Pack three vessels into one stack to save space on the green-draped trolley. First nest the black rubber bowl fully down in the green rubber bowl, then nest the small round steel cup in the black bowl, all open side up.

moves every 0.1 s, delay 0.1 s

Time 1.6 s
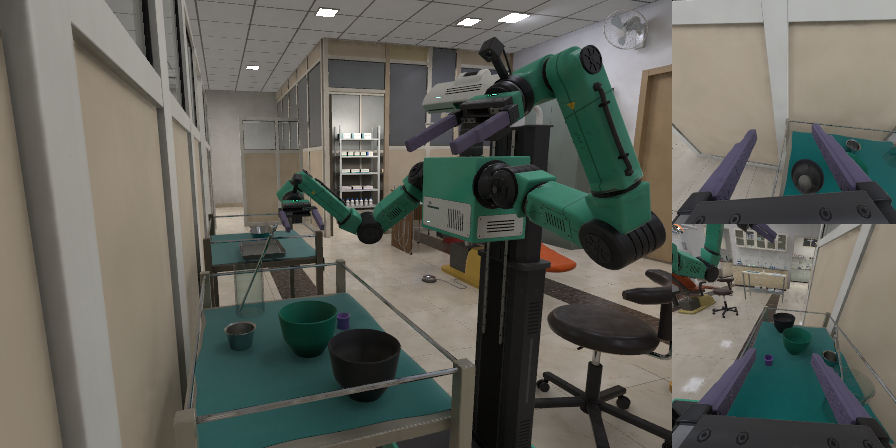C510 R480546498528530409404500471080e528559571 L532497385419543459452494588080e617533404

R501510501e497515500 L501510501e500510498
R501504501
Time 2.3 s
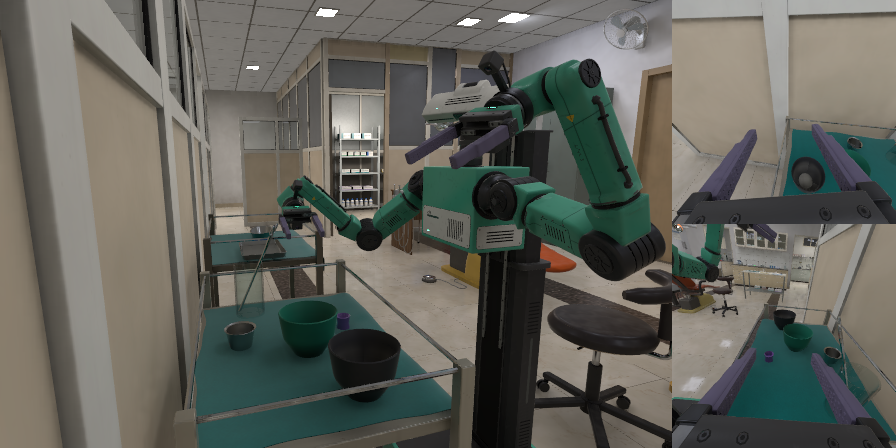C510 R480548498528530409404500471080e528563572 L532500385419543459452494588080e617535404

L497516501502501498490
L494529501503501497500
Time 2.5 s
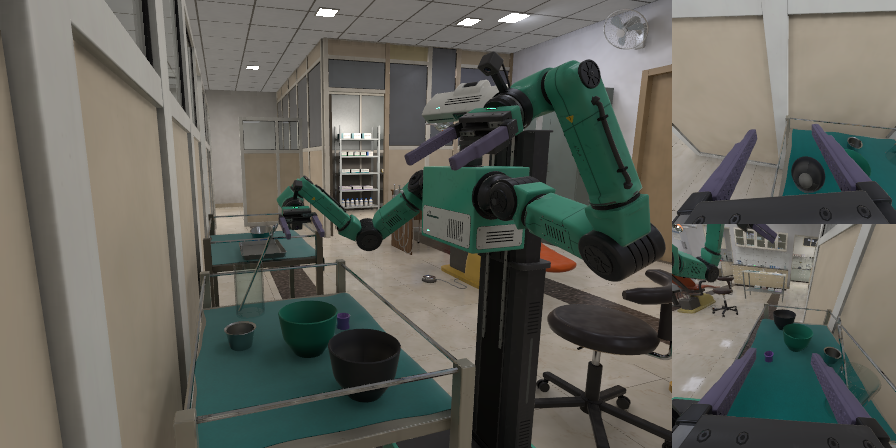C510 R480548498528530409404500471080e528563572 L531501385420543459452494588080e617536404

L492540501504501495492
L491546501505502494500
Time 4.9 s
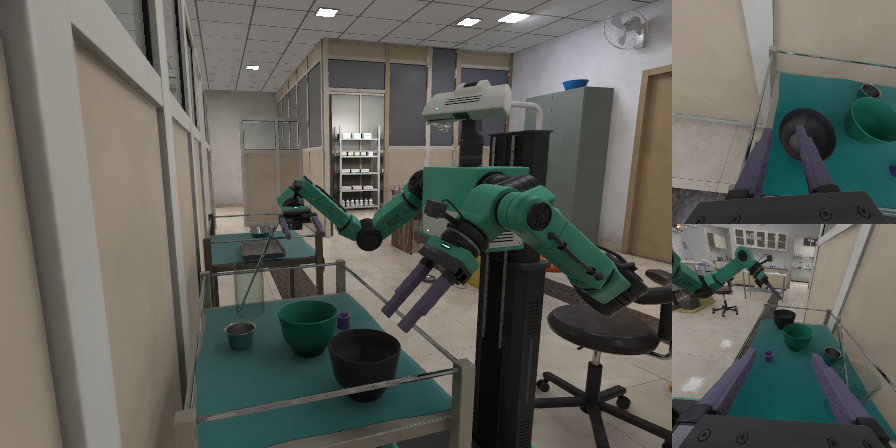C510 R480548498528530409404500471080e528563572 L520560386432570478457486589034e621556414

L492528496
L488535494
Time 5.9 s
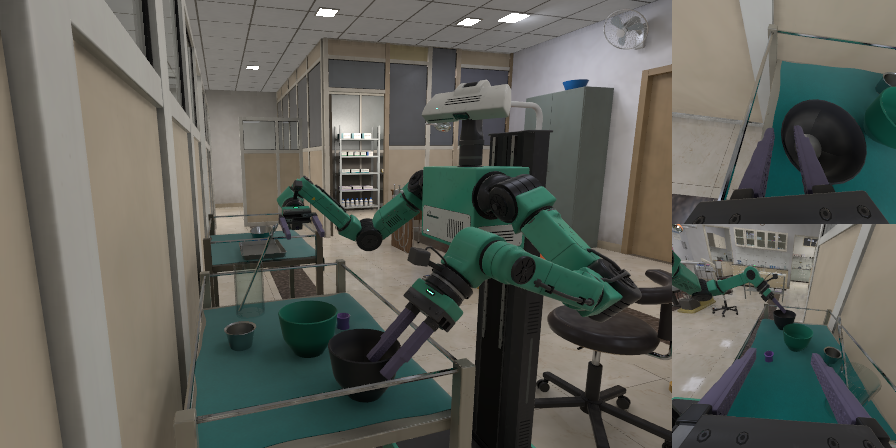C510 R480548498528530409404500471080e528563572 L514577383432570479457485589028e620559416

hold
hold
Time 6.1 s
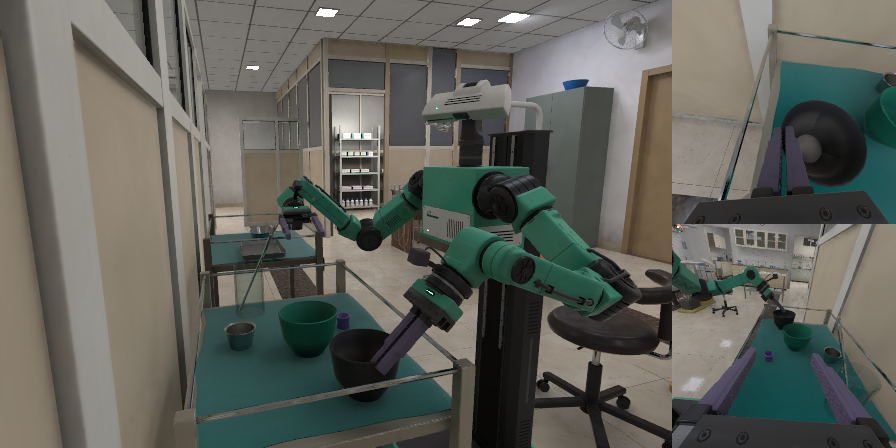C510 R480548498528530409404500471080e528563572 L514577383432570479457485589004e620559416

L501499501
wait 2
L501491501
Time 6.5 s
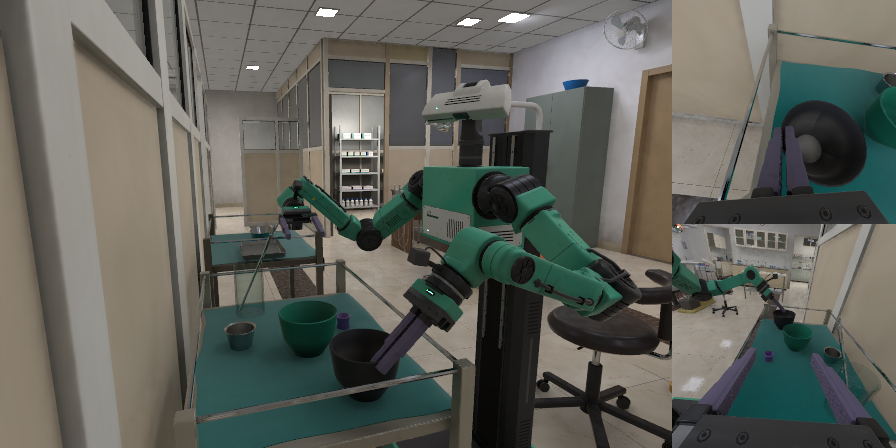C510 R480548498528530409404500471080e528563572 L514577383432570478457485589004e620559416

L501480501
L500466501
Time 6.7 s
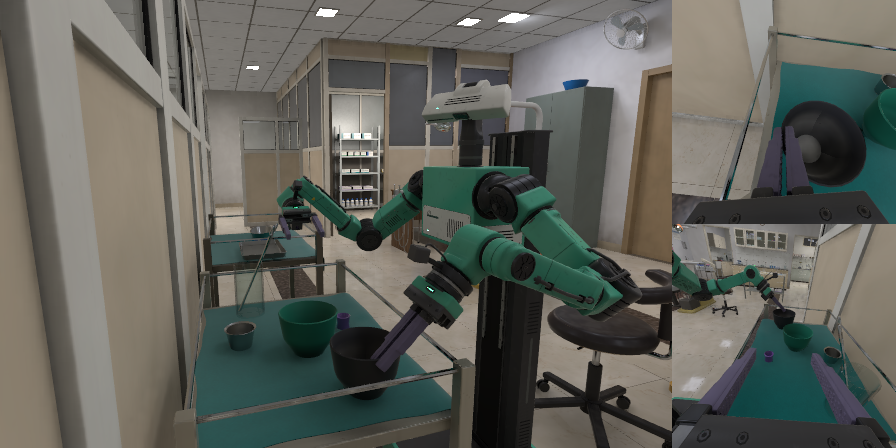C510 R480548498528530409404500471080e528563572 L514573383432570478457486589004e620557415

L500455502
L497450507
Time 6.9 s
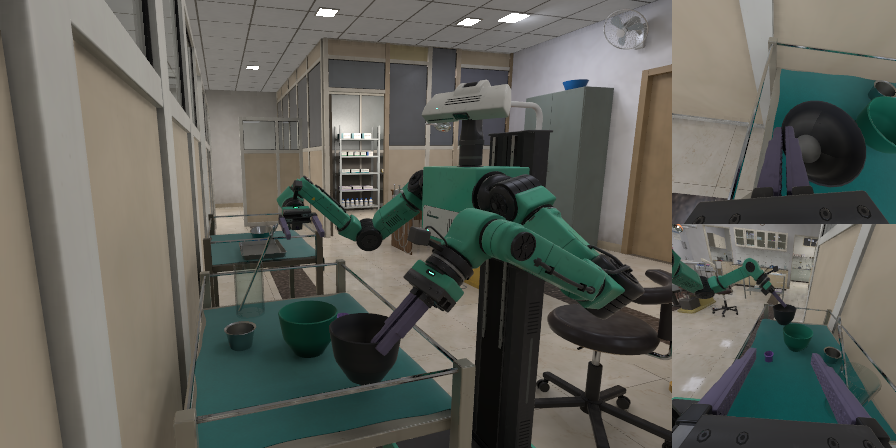C510 R480548498528530409404500471080e528563572 L514567383432570478457486589004e619556413

L493454512
L490470514
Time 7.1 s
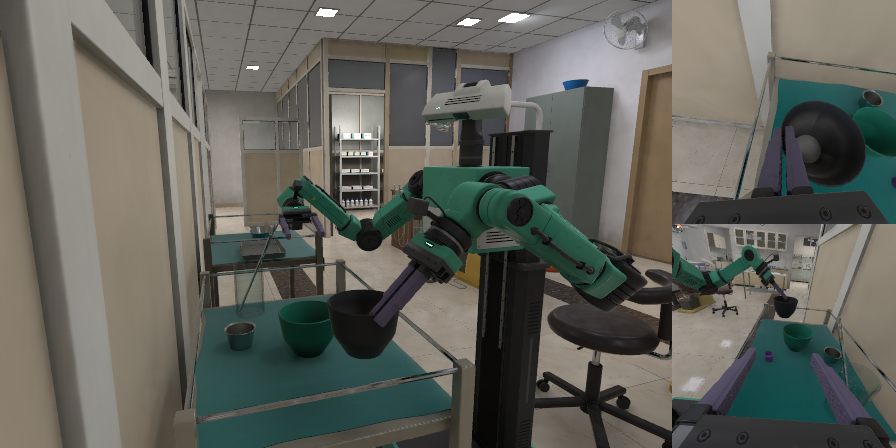C510 R480548498528530409404500471080e528563572 L512554386432570478457486589004e615548407

L491485513
L495494509500501501500
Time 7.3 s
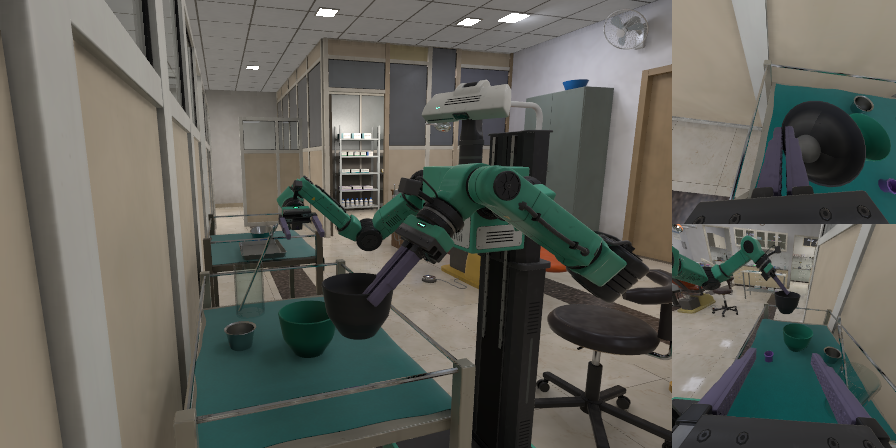C510 R480548498528530409404500471080e528563572 L511551388432570478457486589004e614545406

hold
hold
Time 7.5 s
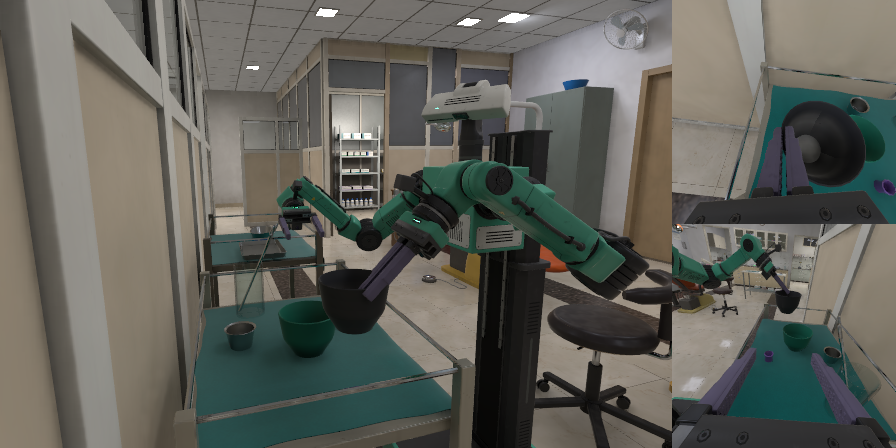C510 R479548498528530409404500471080e528563572 L510550389432570479457486589004e613544405

hold
L495499508
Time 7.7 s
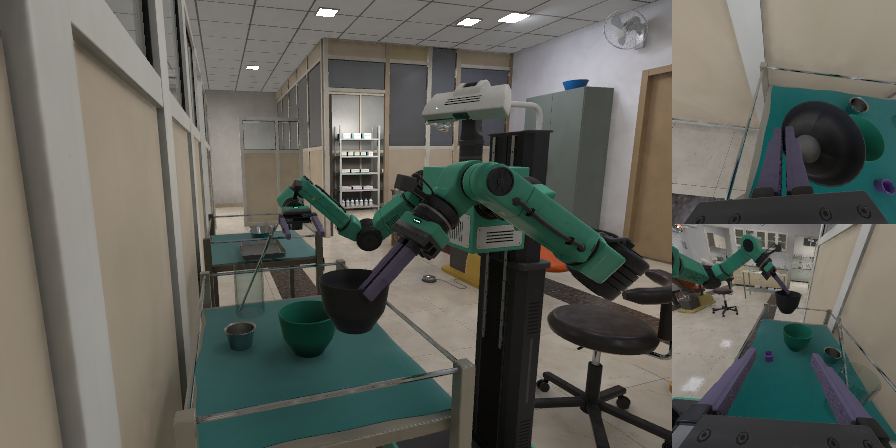C510 R480548498528530409404500471080e528563572 L510550389432570479458486589004e613544405

L489499516501501500500e496483493
L484498521e494475491
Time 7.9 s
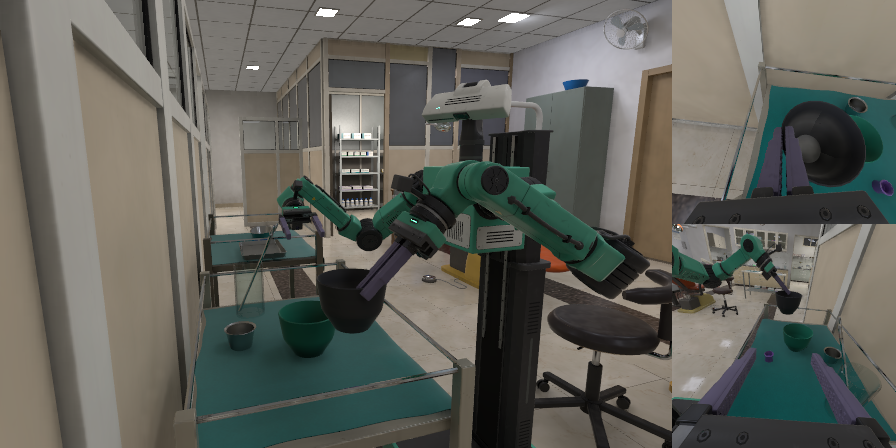C510 R480548498528530409404500471080e528563572 L508550391432570479458486589004e613543405

L482497525501501500500e490472491
L482498526e484483494
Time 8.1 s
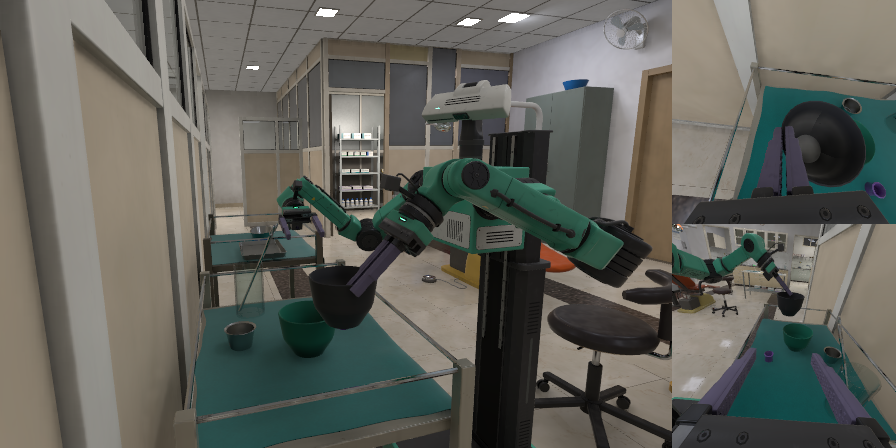C510 R480548498528530409404500471080e528563572 L504550396432571480458485590004e612538403

L480499529502501500500e473507498
L476499534502502501500e460524504
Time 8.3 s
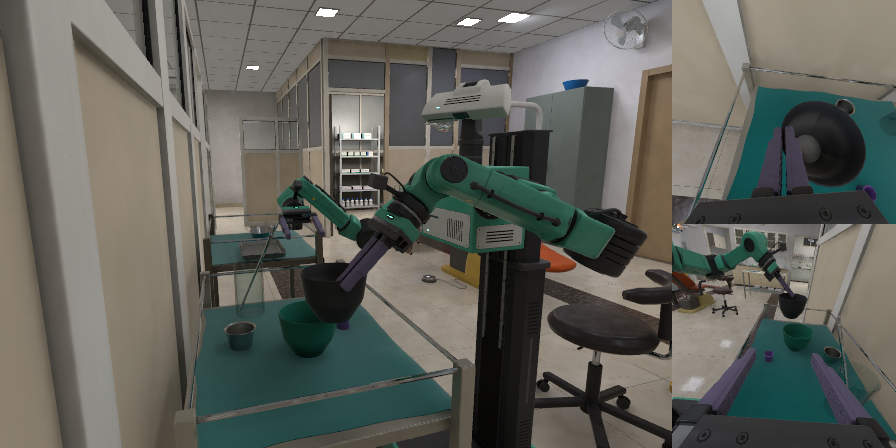C510 R480548498528530409404500471080e528563572 L500550401432571480458485589004e608533401

L473503536501502500500e458524507
L474511534501502500500
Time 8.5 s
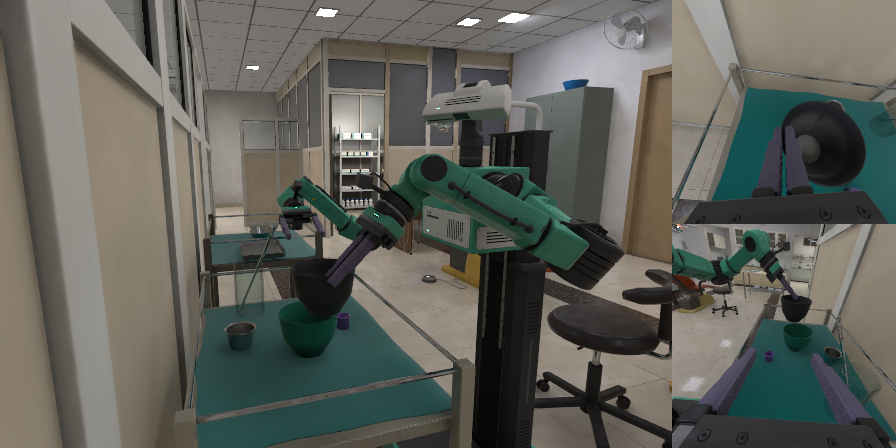C510 R480548498528530409404500471080e528563572 L494551409432571482459484590004e600538402

L482521526501502501500
L491529515500502501500
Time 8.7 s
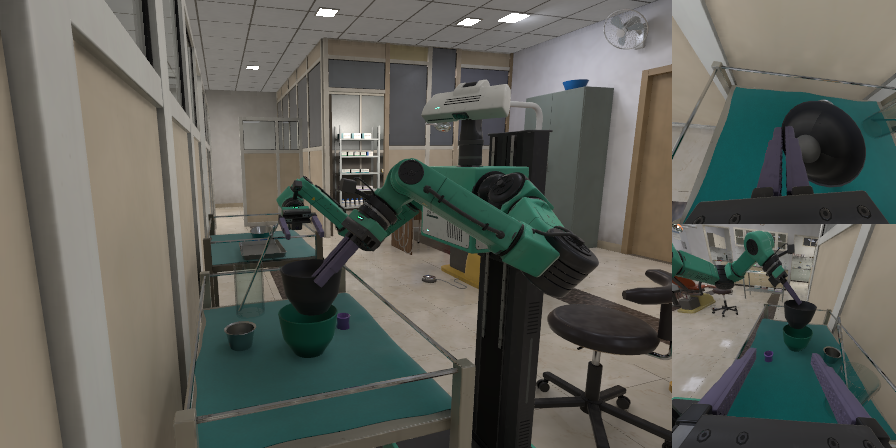C510 R479549498528530409404500471080e528563572 L489554416432572483460484590004e592542404

R502499500 L497529506500502501500
L499523502501502500500
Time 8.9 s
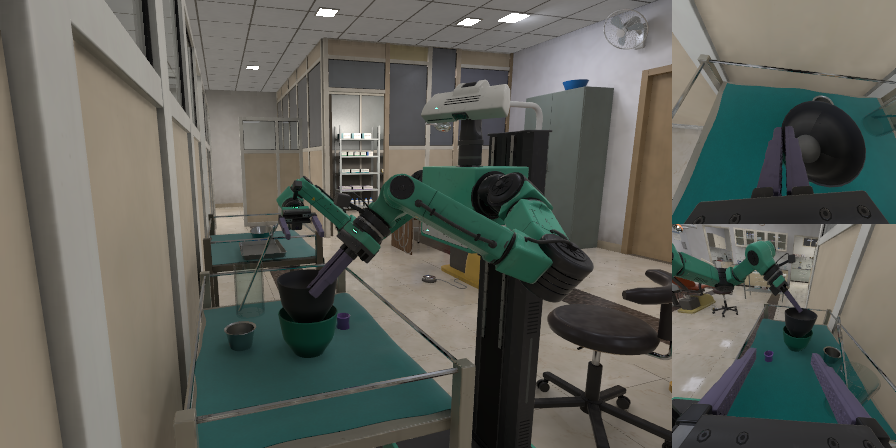C510 R479548498528530409404500471080e528563572 L487561418432571484462484591004e591544405

L498515500501507500500
L494507500500514500500
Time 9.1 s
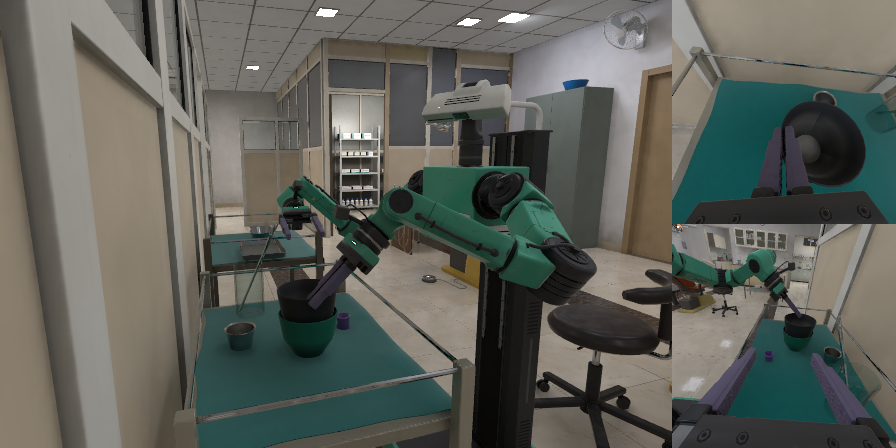C510 R480549498528530409404500471080e528563572 L487566418431572486464483592004e593546405

L493502500500518500500
L492499500500520501500
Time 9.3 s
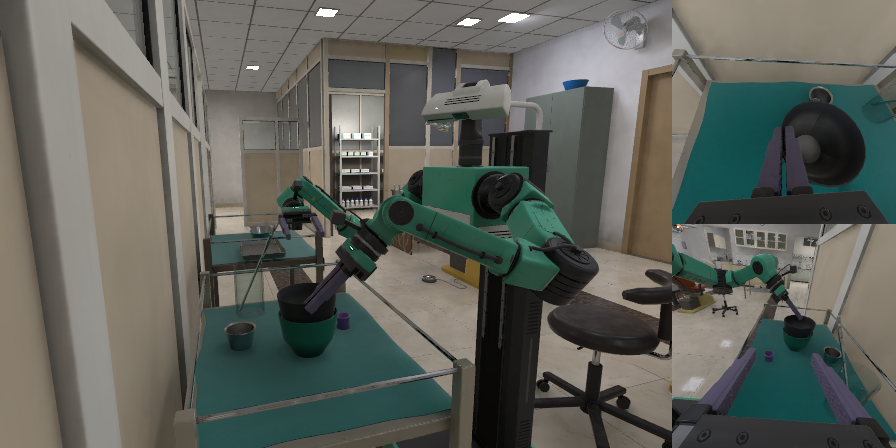C510 R479549498528530409404500471080e528563572 L485567418431572494475483595004e594546405

L492499501500520501500
L492498502500519501500
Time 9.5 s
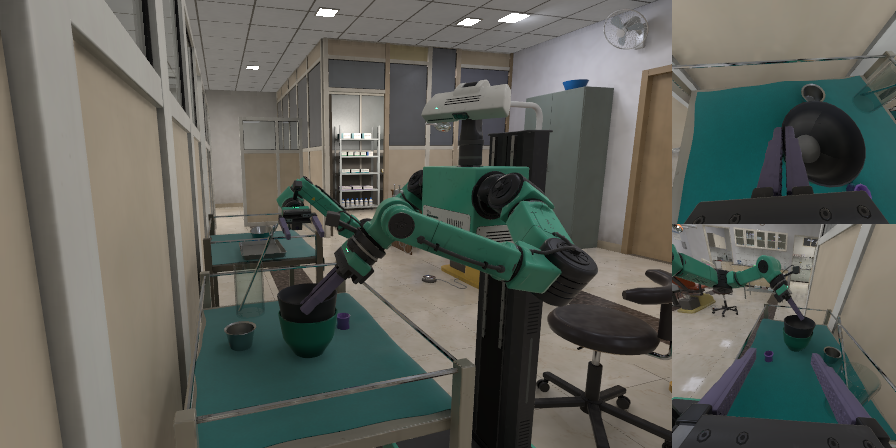C510 R479549498528530409404500471080e528563572 L483567418431572505490483598004e593546406

L495498502500513501500
L498498501
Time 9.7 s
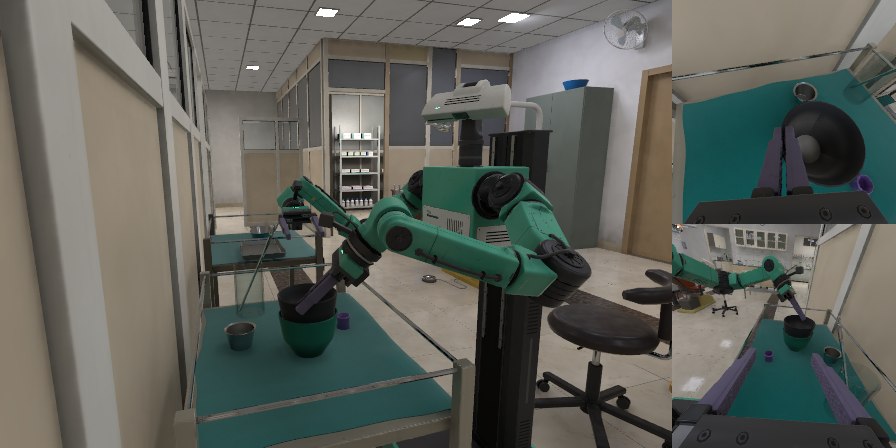C510 R479549498528530409404500471080e528563572 L481567418432572515503483598004e591547406

hold
hold
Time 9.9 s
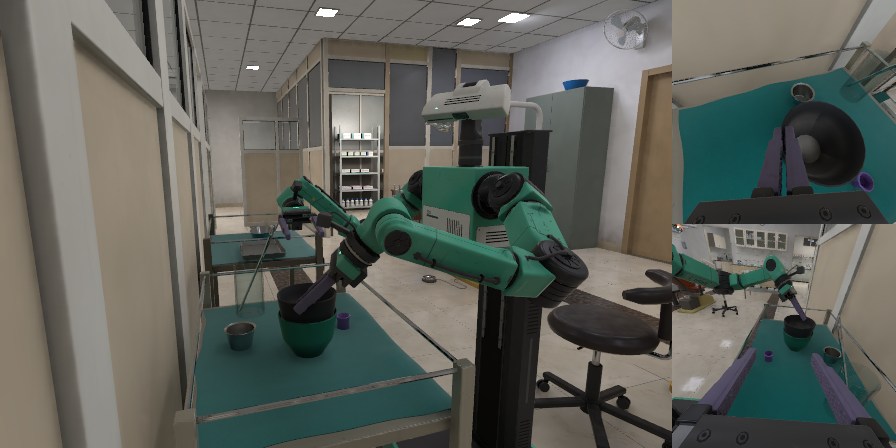C510 R479549498528530409404500471080e528563572 L481567419432571516505483598004e590547407

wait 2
L501500501
L501500500
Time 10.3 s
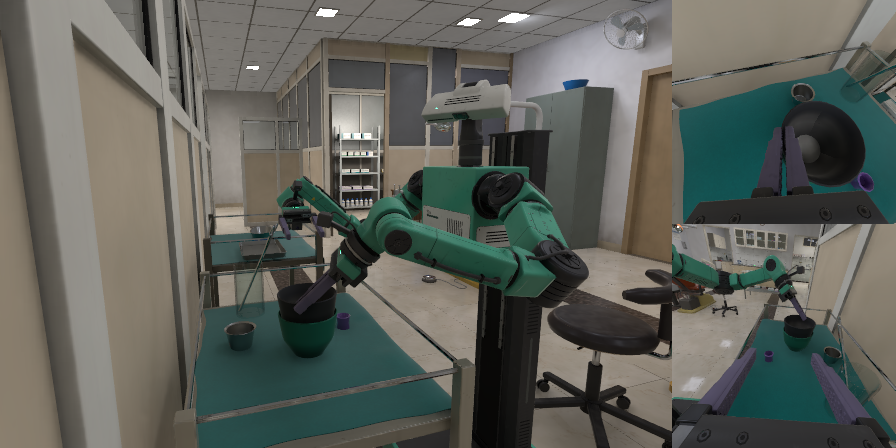C510 R479549498528530409404500471080e528563572 L481567419432571516505483598004e590547407

hold
hold
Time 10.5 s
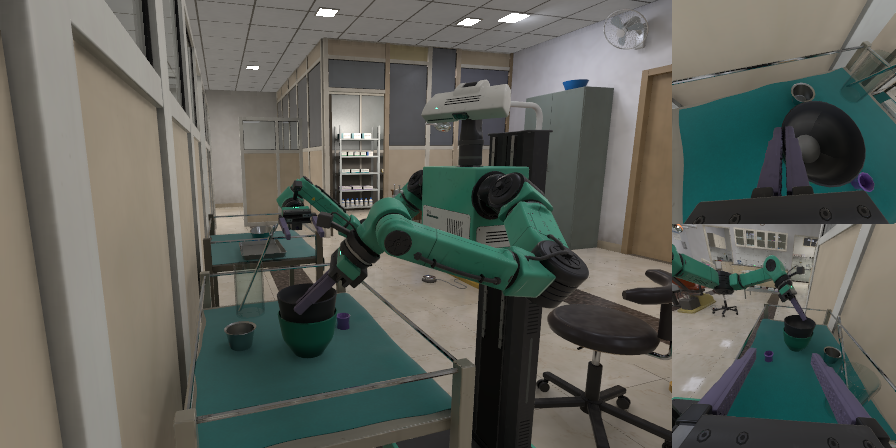C510 R479549498528530409404500471080e528563572 L481567418432571516505483598004e590548407

L501498501
L501496501
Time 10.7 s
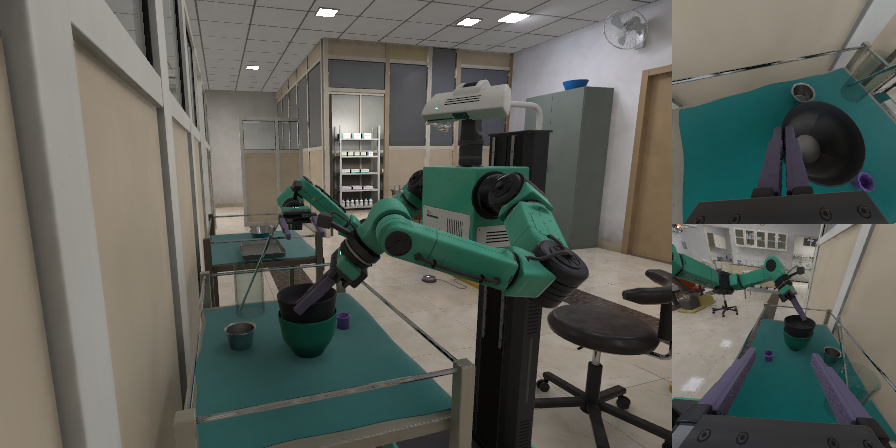C510 R479549498528530409404500471080e528563572 L481567418432571516505483598004e590548407

hold
L502496501500501500500
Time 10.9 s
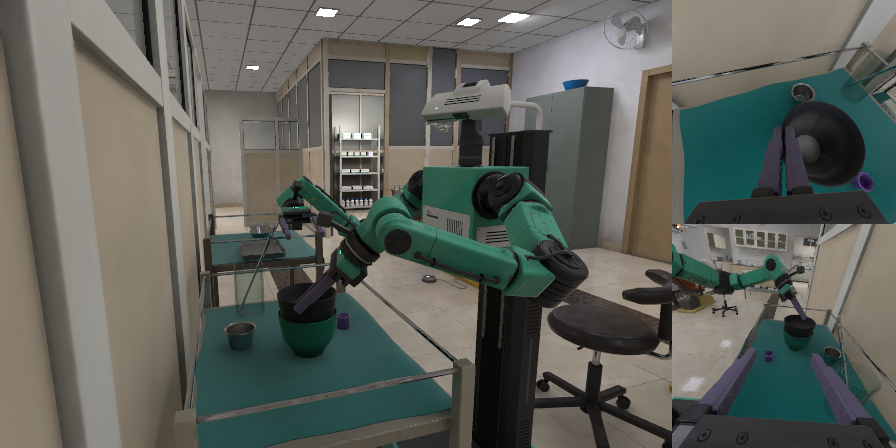C510 R479549498528530409404500471080e528563572 L481567418432571516505483598004e590547407

hold
L501497500
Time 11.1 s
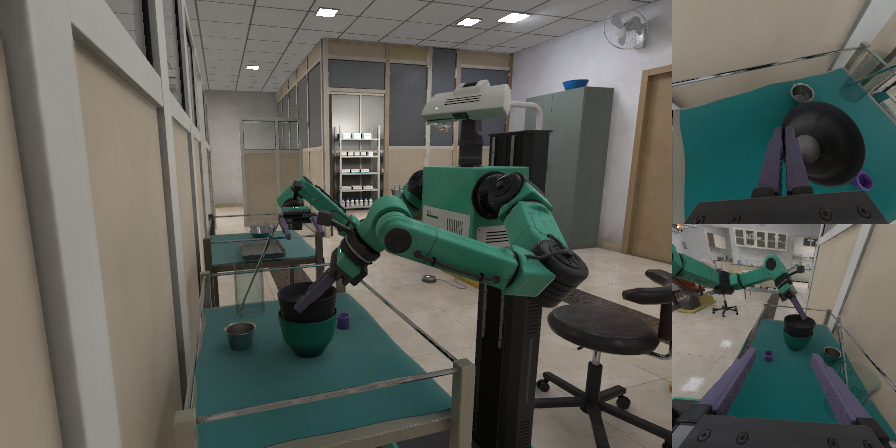C510 R479549498528530409404500471080e528563572 L481566419432571516506483598004e590547407

hold
hold
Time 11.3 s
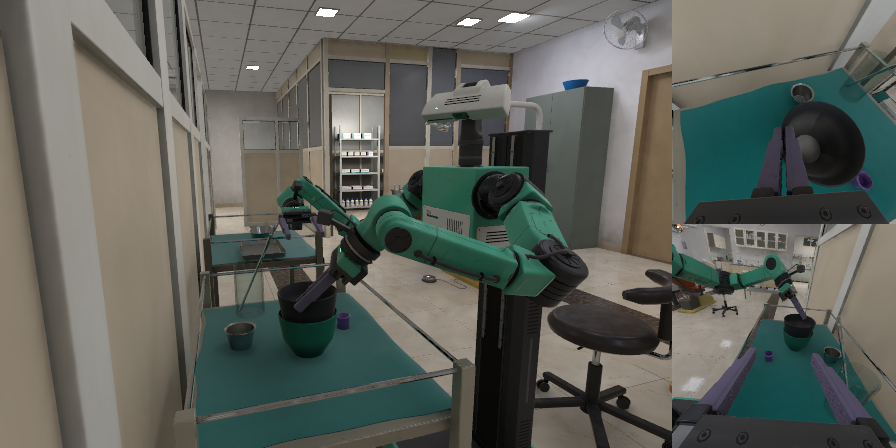C510 R479549498528530409404500471080e528563572 L481566418432571516506483598004e590547406

L501498501
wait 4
L501498501
hold
hold
hold
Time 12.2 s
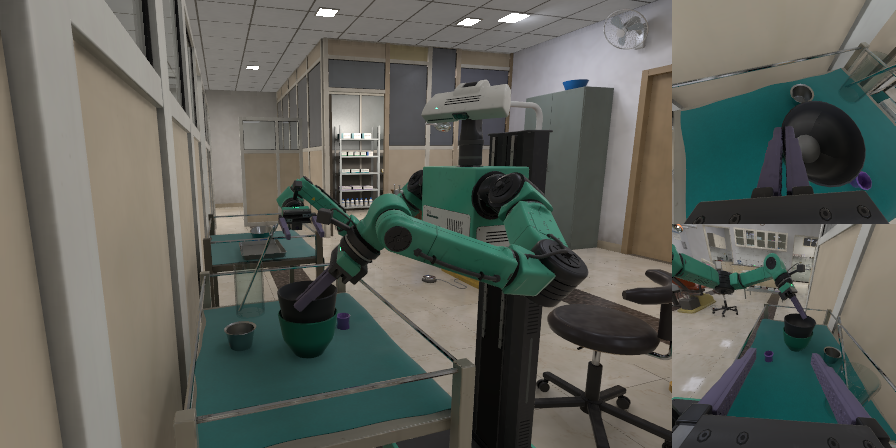C510 R479549498528530409404500471080e528563572 L481566418432571516506483598004e590547406

L502498501500497500500
L504497500500494500500
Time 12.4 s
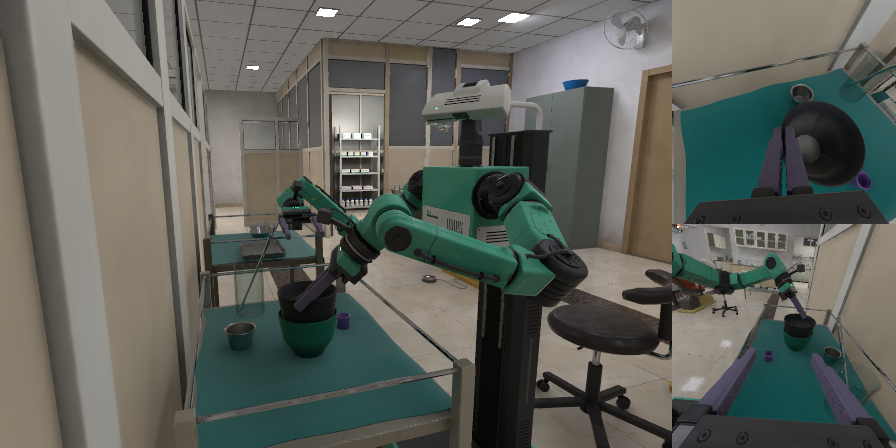C510 R479549498528530409404500471080e528563572 L481566419432571516505483598004e590547406

L505499500500491500500
L506502500500490500500
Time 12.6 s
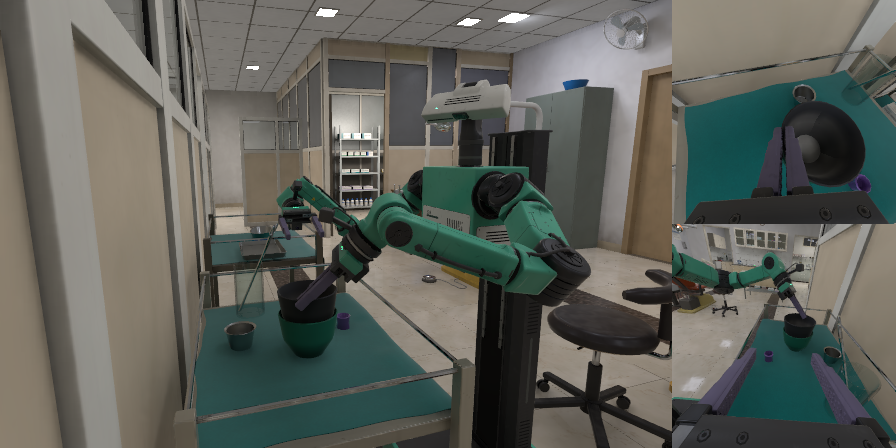C510 R479549498528530409404500471080e528563572 L482565418431571512500483599004e591547406

L505507501500493500500
L502510500
